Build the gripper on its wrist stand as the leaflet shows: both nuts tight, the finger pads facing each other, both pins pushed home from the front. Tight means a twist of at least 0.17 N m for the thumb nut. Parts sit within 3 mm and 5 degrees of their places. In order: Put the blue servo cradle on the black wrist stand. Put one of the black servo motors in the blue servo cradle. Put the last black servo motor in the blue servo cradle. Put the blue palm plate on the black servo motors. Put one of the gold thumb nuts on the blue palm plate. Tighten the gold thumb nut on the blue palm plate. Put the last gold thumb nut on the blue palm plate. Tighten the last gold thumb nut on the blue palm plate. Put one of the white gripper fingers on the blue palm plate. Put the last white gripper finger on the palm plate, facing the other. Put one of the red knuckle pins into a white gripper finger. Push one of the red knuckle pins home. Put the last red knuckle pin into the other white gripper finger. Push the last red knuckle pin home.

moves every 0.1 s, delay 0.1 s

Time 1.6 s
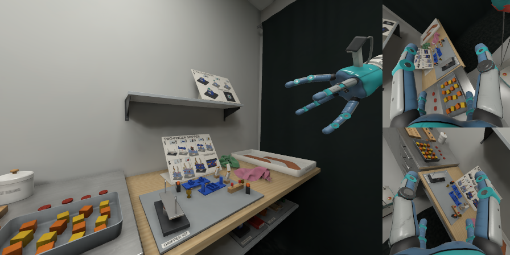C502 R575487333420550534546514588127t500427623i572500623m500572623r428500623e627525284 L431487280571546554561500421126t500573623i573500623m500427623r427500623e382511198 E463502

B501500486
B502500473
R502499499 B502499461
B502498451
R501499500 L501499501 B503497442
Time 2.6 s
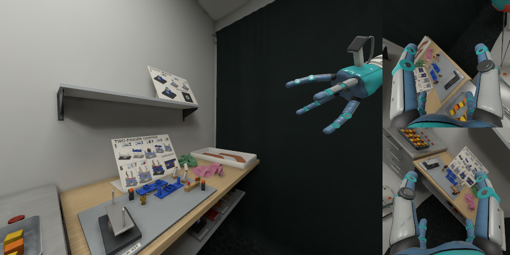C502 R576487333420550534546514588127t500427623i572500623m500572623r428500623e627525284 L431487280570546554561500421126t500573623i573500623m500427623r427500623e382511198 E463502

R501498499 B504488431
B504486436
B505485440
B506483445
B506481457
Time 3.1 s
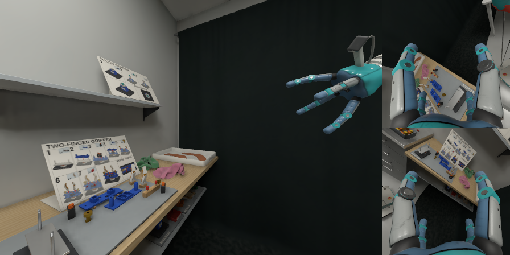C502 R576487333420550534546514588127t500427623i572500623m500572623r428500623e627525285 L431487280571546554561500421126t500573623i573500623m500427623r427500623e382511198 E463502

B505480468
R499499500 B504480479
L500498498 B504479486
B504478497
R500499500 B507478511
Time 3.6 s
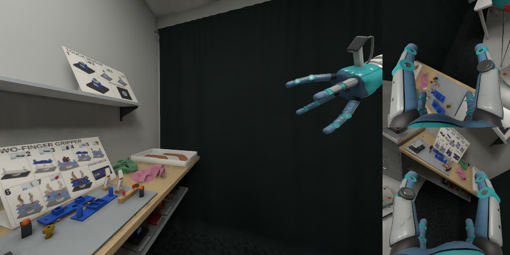C502 R576487333420550534546514588127t500427623i572500623m500572623r428500623e627525284 L431487280571546554561500421126t500573623i573500623m500427623r427500623e382511198 E463502

L500499498 B513478526
B518479547
R497499502 L497500501 B523480569
R498499501 B527481585
R499499501 L499499499 B530483595
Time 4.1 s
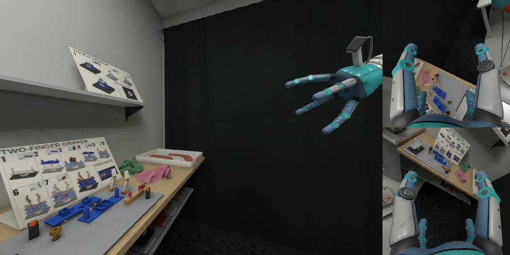C502 R575487333420550534546514588127t500427623i572500623m500572623r428500623e627525285 L431487280570546554561500421126t500573623i573500623m500427623r427500623e382511198 E463502

B533485602
R498499500 B535487605
B536489607
B536492606
L500499499 B535494600
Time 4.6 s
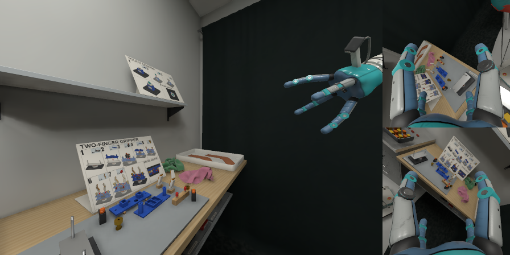C502 R575487333420550534546514588127t500427623i572500623m500572623r428500623e627525285 L431487279570546554561500421126t500573623i573500623m500427623r427500623e382511197 E463502

L499499499 B532496592
B528498583
B524499567
R501499499 L501499500 B518501547
B512502529
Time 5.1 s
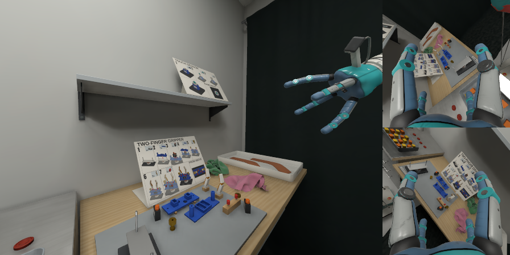C502 R575487333420550534546514588127t500427623i572500623m500572623r428500623e627525285 L431487279571546554561500421126t500573623i573500623m500427623r427500623e382511197 E463502

R503498497 L502498499
hold
L503497498
hold
hold
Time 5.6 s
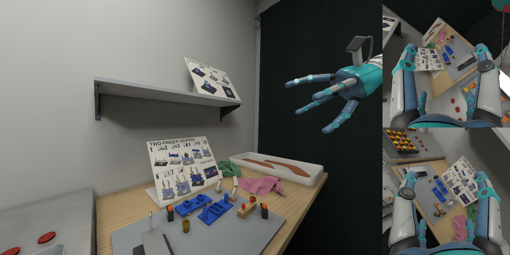C502 R575487333420550534546514588127t500427623i572500623m500572623r428500623e627525285 L431487280570546554561500421126t500573623i573500623m500427623r427500623e382511198 E463502

hold
R501499499
hold
hold
hold
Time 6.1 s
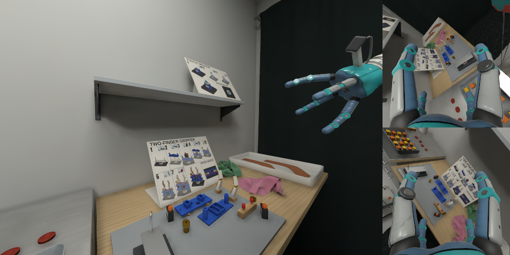C502 R575487333420550534546514588127t500427623i572500623m500572623r428500623e627525285 L431487280570546554561500421126t500573623i573500623m500427623r427500623e382511198 E463502

B500500500 E499504
E496524
E490553
E485579
E484589
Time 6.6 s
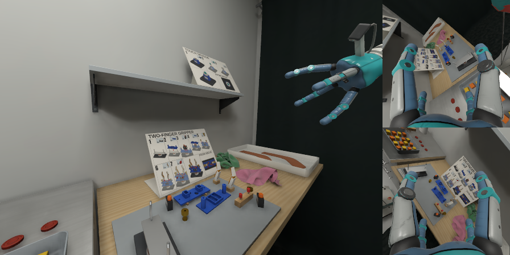C508 R574485334420550533545514588127t500427623i572500623m500572623r428500623e626523286 L430485278570546555562500422126t500573623i573500623m500427623r427500623e382509196 E462507

E486576
hold
hold
hold
hold
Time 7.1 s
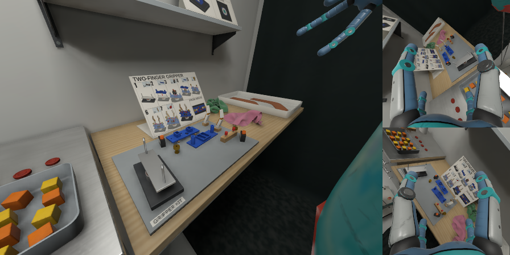C528 R566476340418550527539514591127t500427623i572500623m500572623r428500623e622515295 L427476275566546560567500426126t500573623i573500623m500427623r427500623e384500189 E458527

hold
hold
hold
R499501500500501500500t500506500i494500500m500494500r506500500e503499495
R497504501499502499500t500512500i488500500m500488500r512500500e506498492
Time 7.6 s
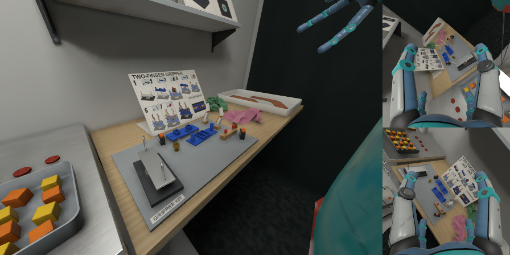C528 R566476340418550527539514591127t500427623i572500623m500572623r428500623e622515296 L427476275566546560567500426126t500573623i573500623m500427623r427500623e385500189 E458528

R494508503498504499500e507497489
R491512505497505498500t500509499i490500499m500490499r510500499e505499490
R489516506496506498500t500506500i490500500m500490500r510500500
R487518507496508497500t500506500i489500500m500489500r511500500
R486519507496508497500t500506500i488500500m500488500r512500500
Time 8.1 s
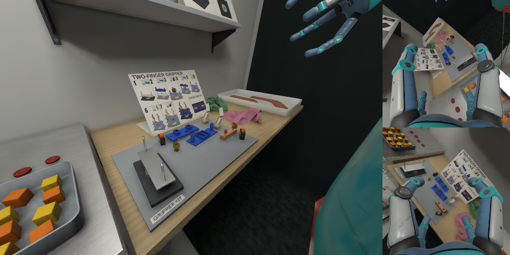C528 R562482342422554531546517587103t500442623i557500623m500557623r443500623e624514291 L427476275566546560567500426126t500573623i573500623m500427623r427500623e385500189 E458528

R486519507495508497500t500506500i489500500m500489500r511500500
R487519507495508497500t500507500i489500500m500489500r511500500
R487520507496508497500t500508500i488500500m500488500r512500500
R486520507496508497500t500508500i488500500m500488500r512500500
R486519507496508497500t500509500i488500500m500488500r512500500
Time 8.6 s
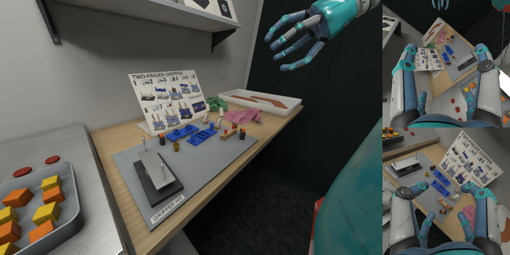C528 R555494346430561537560521577077t500451623i542500623m500541623r458500623e624516290 L427476275566546560567500426126t500573623i573500623m500427623r427500623e385500189 E458528

R486519508496509497500t500510500i488500500m500488500r512500500
R486519508495508498500t500512500i487500500m500487500r513500500
R486519507495508498500t500512500i487500500m500487500r513500500
R487519507496508497500t500512500i487500500m500487500r513500500
R486519507496508497500t500512500i494500500m500494500r506500500
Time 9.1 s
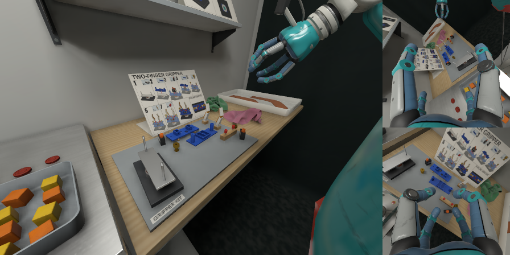C528 R547506351440568542572524565045t500467623i524500624m500524624r476500624e622516293 L427476275566546560567500426126t500573623i573500623m500427623r427500623e385500189 E458528

R486519508496508497500t500512499i493500499m500493499r506500499
R486519508496508497500t500513499r504500499
R486520507495508497500t500507497i486500494m500486494r514500494
R486520507495508497500t500502500i498500500m500498500r503500500
R486519508496508497500t500503499i494500498m500494498r506500498
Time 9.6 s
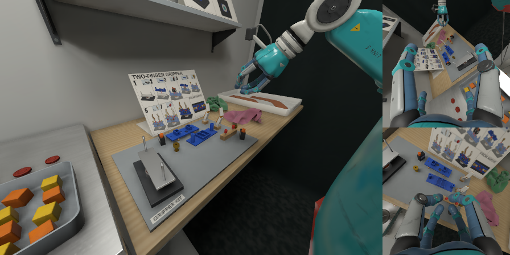C528 R539518355451575544583524551016t500484622i513500622m500513622r486500622e618516300 L427476275566546560567500426126t500573623i573500623m500427623r427500623e385500189 E458528

R486519507496508497500t500513494i484500490m500484490r516500490
R486519507495508497500t500501501i502500501m500502501r498500501
R486519507495508497500t500505497i491500495m500491495r509500495
R486519508496508497500t500496504i508500504m500506504r492500504
R486519507496508497500m500505503r494500503e480510511
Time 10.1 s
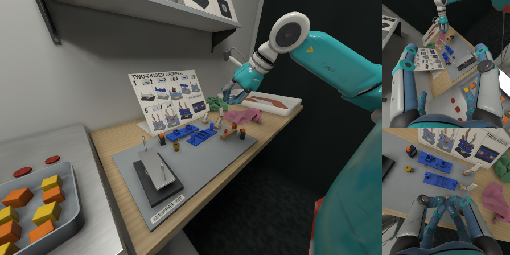C528 R531530359462582544591523536007t500489621i508500620m500509621r492500620e610518308 L427476275566546560567500426126t500573623i573500623m500427623r427500623e385500189 E458528

R486519507495508498500t500497503i507500503m500506502e478511510
R486520507495508498500e479510509
R486520507496508497500e478508509
R486519507496508497500e478508508
R486519506496508497500
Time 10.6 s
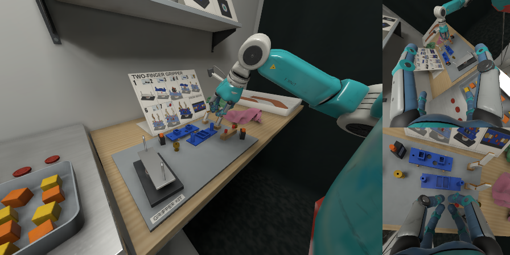C528 R524541364474587542596520519014t500487623i513500623m500514623r487500623e598523314 L427476275566546560567500426126t500573623i573500623m500427623r427500623e385500189 E458528

R488517506496507497500
R490513505496505498500
R493509503498504499500
R496505501499502500500e496498504
R499501501499501500500
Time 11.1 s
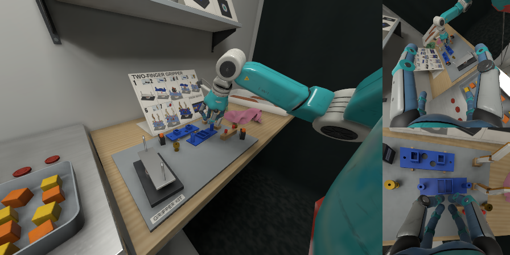C528 R518550367483591538598516506014t500487623i514500623m500514623r487500623e589526317 L427476275566546560567500426126t500573623i573500623m500427623r427500623e385500189 E458528

hold
R500499499
hold
hold
hold
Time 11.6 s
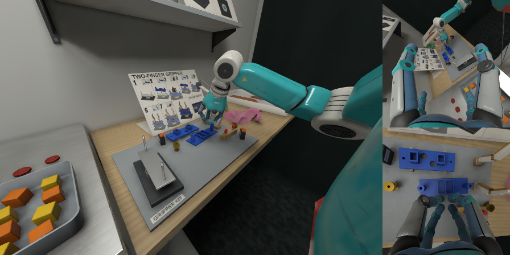C528 R517551367483591538599516505014t500487623i514500623m500514623r487500623e588525318 L427476275566546560567500426126t500573623i573500623m500427623r427500623e385500189 E458528

hold
hold
R501498499
R501497499
hold
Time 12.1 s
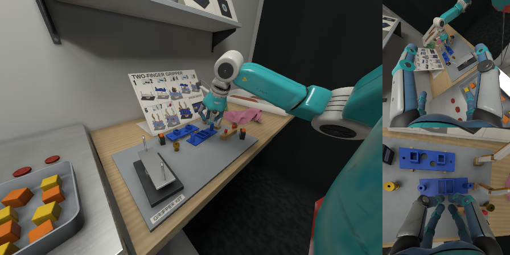C528 R517551367483591538599516505014t500487623i514500623m500514623r487500623e589525318 L427476275566546560567500426126t500573623i573500623m500427623r427500623e385500189 E458528

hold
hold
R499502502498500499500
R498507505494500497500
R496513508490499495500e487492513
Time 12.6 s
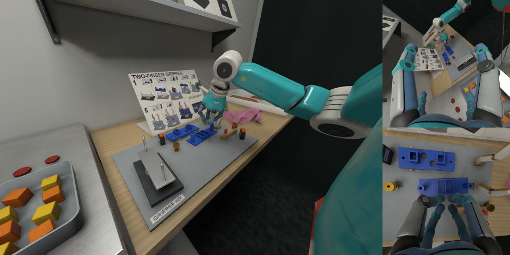C528 R517552368484592535599515505014t500487623i514500623m500514623r487500623e588525319 L427476275566546560567500426126t500573623i573500623m500427623r427500623e384500189 E458528

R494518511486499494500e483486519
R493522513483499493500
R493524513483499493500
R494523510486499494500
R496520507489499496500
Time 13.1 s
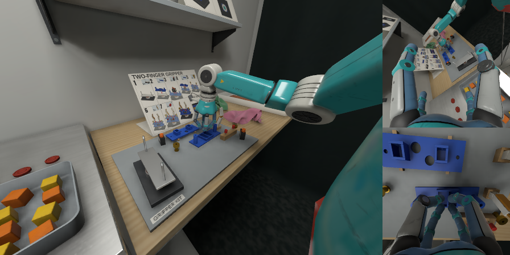C528 R514564374497600508600503503014t500487623i514500623m500514623r487500623e576520327 L427476275566546560567500426126t500573623i573500623m500427623r427500623e385500189 E458528

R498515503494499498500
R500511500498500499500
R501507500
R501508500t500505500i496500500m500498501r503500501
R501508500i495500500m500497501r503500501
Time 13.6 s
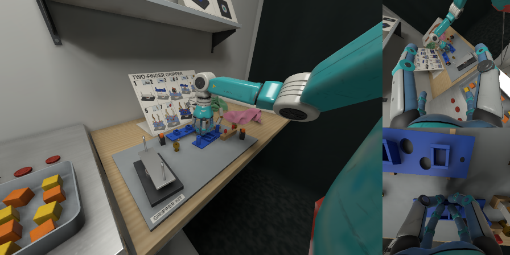C528 R513570376500600500600500504013t500487623i514500623m500513622r488500622e568519330 L427476275566546560567500426126t500573623i573500623m500427623r427500623e385500189 E458528

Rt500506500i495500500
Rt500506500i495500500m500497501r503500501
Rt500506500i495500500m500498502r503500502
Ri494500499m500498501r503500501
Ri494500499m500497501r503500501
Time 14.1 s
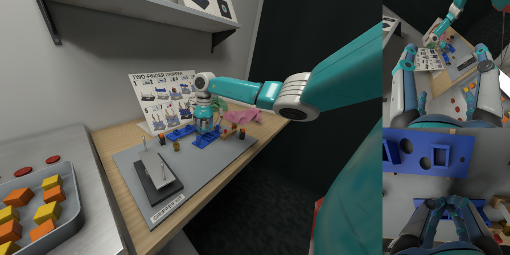C528 R513569376500600500600500504002t500493625i509500624m500508623r492500623e568519330 L427476275566546560567500426126t500573623i573500623m500427623r427500623e385500189 E458528

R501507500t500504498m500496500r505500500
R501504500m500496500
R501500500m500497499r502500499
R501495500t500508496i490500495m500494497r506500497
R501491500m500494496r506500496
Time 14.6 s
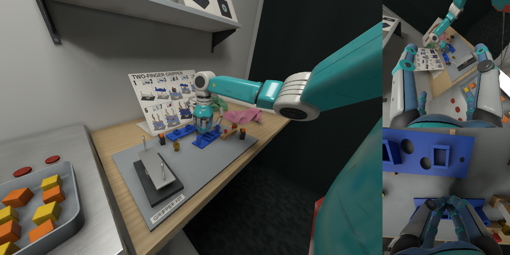C528 R513569375500600500600500504001t500493625i508500625m500508624r492500624e569518329 L427476275566546560567500426126t500573623i573500623m500427623r427500623e385500189 E458528

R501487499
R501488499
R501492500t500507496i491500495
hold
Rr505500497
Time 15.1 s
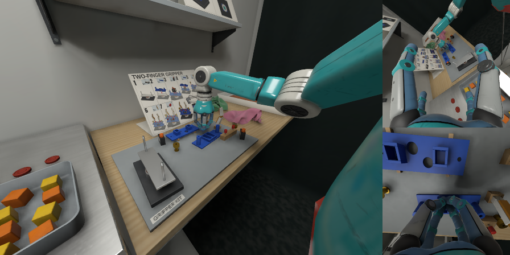C528 R514564375500600500600500504000t500494625i507500625m500507623r493500623e570517330 L427476275566546560567500426126t500573623i573500623m500427623r427500623e385500189 E458528

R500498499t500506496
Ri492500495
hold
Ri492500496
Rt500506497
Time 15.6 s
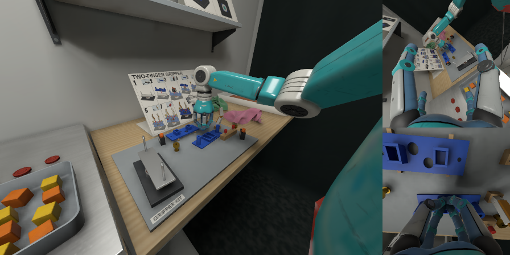C528 R513564375500600500600500504000t500494624i507500624m500507623r493500623e570517330 L427476275566546560567500426126t500573623i573500623m500427623r427500623e385500189 E458528

Ri492500496
R501499499i493500496
R504500497t500502497i496500497m500498498r502500498
R507500495t500496498i503500498m500503499r496500499e506505496
R510502494t500491499i508500499m500506500r493500500
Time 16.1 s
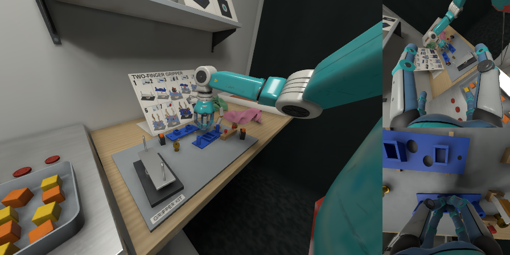C528 R514565375500600500600500504001t500493624i508500624m500507623r492500623e570517330 L427476275566546560567500426126t500573623i573500623m500427623r427500623e385500189 E458528

R511505492m500506501r493500501
R511508492r495500501
R510510493t500498500
R506509496i501500500m500501500
R503508498t500501500
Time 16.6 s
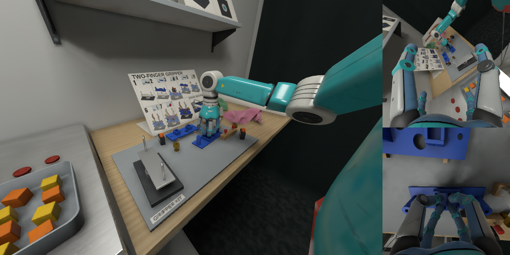C528 R520569371500600500600500504016t500485623i515500623m500513623r485500623e576520327 L427476275566546560567500426126t500573623i573500623m500427623r427500623e385500189 E458528

R501506499i499500500
R500503500r501500500
Rt500501500i499500500
R500500499
Rt500504500i497500501m500496500r504500500
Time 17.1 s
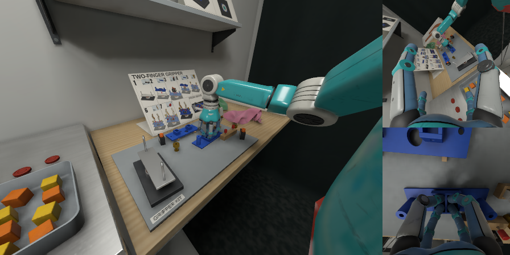C528 R520571371500600500600500504015t500486623i513500623m500514623r486500623e576521326 L427476275566546560567500426126t500573623i573500623m500427623r427500623e385500189 E458528

Rt500504500i496500501m500495500r505500500
Rt500505500r505500500
Rt500505500i500500499m500499500r506500500
Rt500501500i497500499m500498499r502500499
Rt500508495i485500492m500486492r513500492
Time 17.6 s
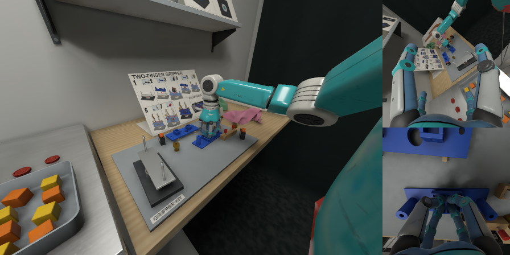C528 R520572371500600500600500504008t500490624i511500624m500511624r490500624e576521326 L427476275566546560567500426126t500573623i573500623m500427623r427500623e385500189 E458528

Rt500515489i474500483m500474483r523500483
Rt500521484i469500475m500469475r529500476
Rt500519486i471500477m500471477r528500478
R501496500
R501493500
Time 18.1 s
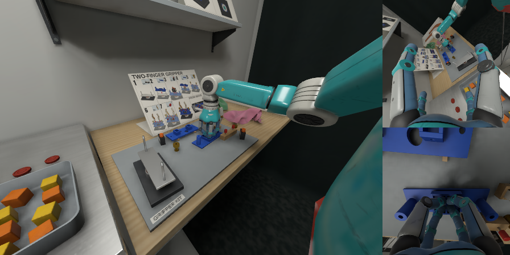C528 R520572371500600500600500504003t500492622i508500622m500508622r492500622e576521326 L427476275566546560567500426126t500573623i573500623m500427623r427500623e385500189 E458528

R500490500
R500488500
R500486500
R501486499
R501489499
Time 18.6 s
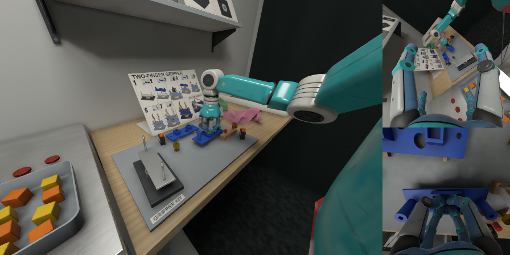C528 R520566371500600500600500504003t500492622i508500622m500508622r492500622e577519327 L427476275566546560567500426126t500573623i573500623m500427623r427500623e385500189 E458528

R500493499
R500495500
hold
hold
hold
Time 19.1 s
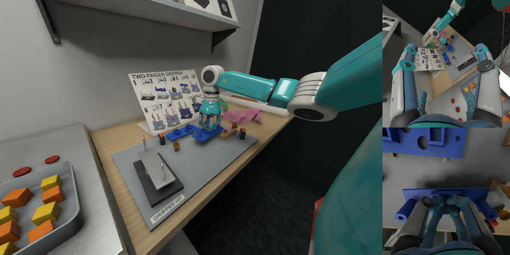C528 R520564371500600500600500504003t500492622i508500622m500508622r492500622e577518328 L427476275566546560567500426126t500573623i573500623m500427623r427500623e385500189 E458528

hold
R500493499
R500485499
R501475500e506483510
R500467499e509472515
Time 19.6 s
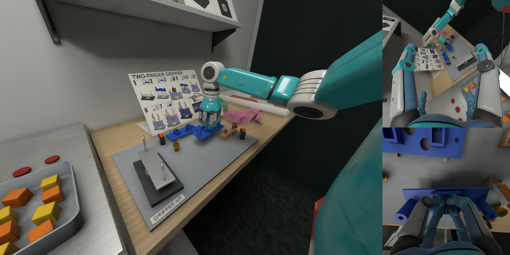C528 R520560371500600500600500504003t500492622i508500622m500508622r492500622e577517328 L427476275566546560567500426126t500573623i573500623m500427623r427500623e385500189 E458528

R498460497500498500500e509465517
R494459492500495500500e507462517
R488465485500490500500e502467514
R482475479500484500500e496474511
R475485471500478500500e489483509
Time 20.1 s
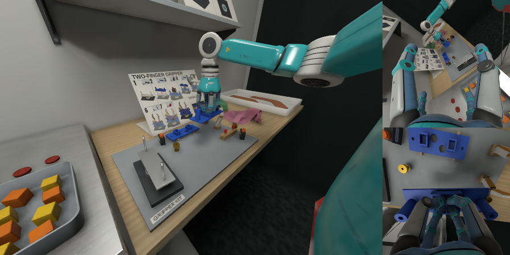C528 R516542366500600500599500515003t500492622i508500622m500508622r492500622e581500337 L427476275566546560567500426126t500573623i573500623m500427623r427500623e385500189 E458528

R471493465500475500500
R467497462500473500500e477499506
R467498462501472500500e474497506
R466498461501471500500e470499505
R466498461500472500500e467502503
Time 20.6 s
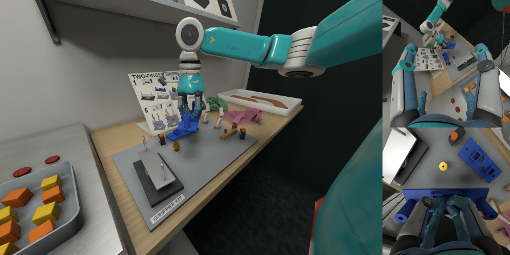C528 R499539347501600501580499561003t500492622i508500622m500508622r492500622e571495341 L427476275566546560567500426126t500573623i573500623m500427623r427500623e385500189 E458528

R467499460500472500500e465497503
R467499461500472500500e463496501
R468499463500473500500
R470500465500475500500
R477502472500480500500
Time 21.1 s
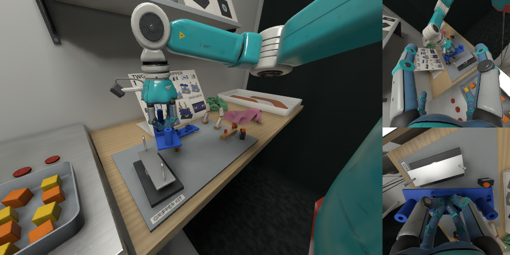C528 R480540326501600502538498592003t500492622i508500622m500508622r492500622e551494341 L427476275566546560567500426126t500573623i573500623m500427623r427500623e385500189 E458528

R483502479500485500500
R490502487500491500500
R496502494500496500500
R499501498
hold
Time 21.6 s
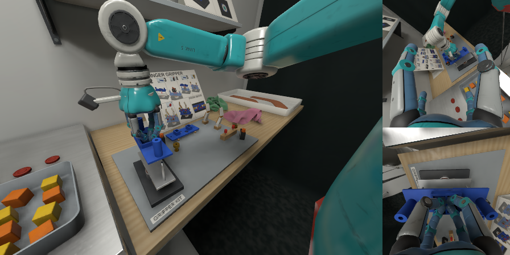C528 R473542318501600502518498598003t500492622i508500622m500508622r492500622e541496339 L427476275566546560567500426126t500573623i573500623m500427623r427500623e385500189 E458528

hold
hold
hold
R501499499
R501500499
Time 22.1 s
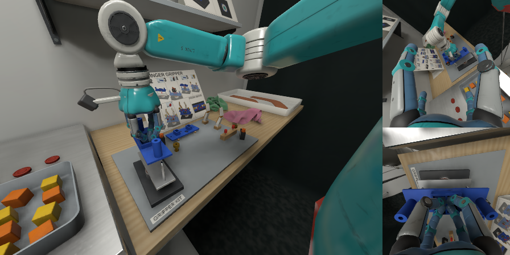C528 R473542318501600502519498598003t500492622i508500622m500508622r492500622e541496339 L427476275566546560567500426126t500573623i573500623m500427623r427500623e385500189 E458528

R502502499500499500500
R502503498
R502504498501499500500
R502504498
R502504499
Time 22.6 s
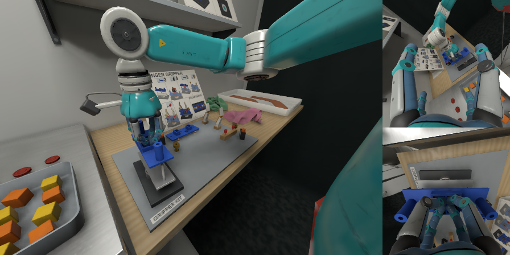C528 R474544318501600503517497598003t500492622i508500622m500508622r492500622e541497339 L427476275566546560567500426126t500573623i573500623m500427623r427500623e385500189 E458528

R501503499
R501503499
R500504499
R500505499
R500504499
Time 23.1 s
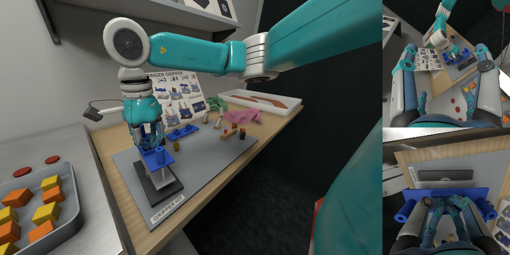C528 R474547317501600503517497598003t500492622i508500622m500508622r492500622e542498338 L427476275566546560567500426126t500573623i573500623m500427623r427500623e385500189 E458528

R500504499
R500498499
hold
R500499500
hold
